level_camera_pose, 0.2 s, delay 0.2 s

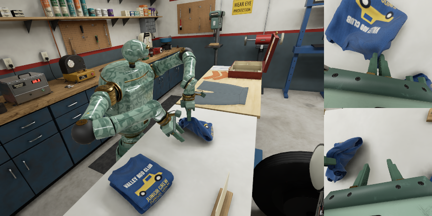R 57 499 669, 59 80 8, -8 16 -98, 47. L 115 492 815, -1 100 -3, 2 -3 -100, 6. Base. Camera 631, -4 45 89, 100 8 0
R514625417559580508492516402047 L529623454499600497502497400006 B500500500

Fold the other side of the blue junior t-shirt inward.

R520624424577561518511515402047 L537620452500600498516498401000
